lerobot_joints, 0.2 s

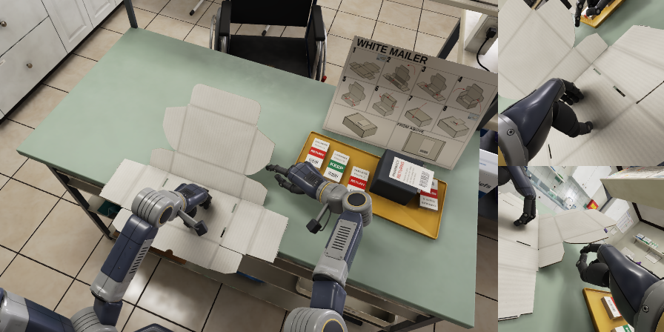R joints 35 67 -62 31 122 -71 -89, 665 -215 897, 21 45 -87, 37 79 50, 0, tips 33 78 95, 29 110 121, 5 40 64, -10 37 59, -22 38 55. L joints -67 39 49 94 -32 -82 0, 495 -23 868, -4 0 -100, -99 16 4, 52, tips 15 -13 124, 21 -80 125, 4 -81 125, -12 -81 122, -28 -83 109. Torso joints 549. Base. Camera 159 -271 1753, 51 17 -84, 37 -93 4
{"right_j1.pos": 34.9, "right_j2.pos": 67.0, "right_j3.pos": -62.0, "right_j4.pos": 31.4, "right_j5.pos": 122.4, "right_j6.pos": -71.2, "right_j7.pos": -89.1, "right_grip.pos": 0, "right_thumb_x.pos": 32.7, "right_thumb_y.pos": 77.9, "right_thumb_z.pos": 94.7, "right_index_x.pos": 28.8, "right_index_y.pos": 109.5, "right_index_z.pos": 121.1, "right_middle_x.pos": 5.4, "right_middle_y.pos": 39.8, "right_middle_z.pos": 63.8, "right_ring_x.pos": -9.9, "right_ring_y.pos": 37.3, "right_ring_z.pos": 59.2, "right_little_x.pos": -21.9, "right_little_y.pos": 37.6, "right_little_z.pos": 54.6, "left_j1.pos": -67.0, "left_j2.pos": 38.6, "left_j3.pos": 49.0, "left_j4.pos": 93.8, "left_j5.pos": -31.7, "left_j6.pos": -82.4, "left_j7.pos": -0.2, "left_grip.pos": 55, "left_thumb_x.pos": 15.0, "left_thumb_y.pos": -13.2, "left_thumb_z.pos": 124.4, "left_index_x.pos": 20.8, "left_index_y.pos": -80.5, "left_index_z.pos": 125.3, "left_middle_x.pos": 4.1, "left_middle_y.pos": -80.7, "left_middle_z.pos": 125.1, "left_ring_x.pos": -12.4, "left_ring_y.pos": -81.0, "left_ring_z.pos": 121.8, "left_little_x.pos": -27.9, "left_little_y.pos": -83.1, "left_little_z.pos": 108.8, "t1.pos": 548.7, "forward.pos": 0.0, "left.pos": 0.0, "turn_left.pos": 0.0}

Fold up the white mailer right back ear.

{"right_j1.pos": 34.8, "right_j2.pos": 68.1, "right_j3.pos": -62.5, "right_j4.pos": 30.2, "right_j5.pos": 121.4, "right_j6.pos": -72.0, "right_j7.pos": -88.5, "right_grip.pos": 0, "right_thumb_x.pos": 33.2, "right_thumb_y.pos": 78.1, "right_thumb_z.pos": 94.2, "right_index_x.pos": 28.8, "right_index_y.pos": 109.6, "right_index_z.pos": 121.1, "right_middle_x.pos": 5.4, "right_middle_y.pos": 39.8, "right_middle_z.pos": 63.7, "right_ring_x.pos": -10.0, "right_ring_y.pos": 37.3, "right_ring_z.pos": 59.1, "right_little_x.pos": -21.7, "right_little_y.pos": 37.7, "right_little_z.pos": 54.6, "left_j1.pos": -66.5, "left_j2.pos": 38.7, "left_j3.pos": 49.4, "left_j4.pos": 92.3, "left_j5.pos": -31.6, "left_j6.pos": -82.9, "left_j7.pos": -0.3, "left_grip.pos": 56, "left_thumb_x.pos": 15.4, "left_thumb_y.pos": -12.8, "left_thumb_z.pos": 123.9, "left_index_x.pos": 21.6, "left_index_y.pos": -83.1, "left_index_z.pos": 125.3, "left_middle_x.pos": 3.5, "left_middle_y.pos": -82.4, "left_middle_z.pos": 126.3, "left_ring_x.pos": -12.5, "left_ring_y.pos": -80.8, "left_ring_z.pos": 121.7, "left_little_x.pos": -27.9, "left_little_y.pos": -83.1, "left_little_z.pos": 108.7, "t1.pos": 548.0, "forward.pos": 0.0, "left.pos": 0.1, "turn_left.pos": 0.0}
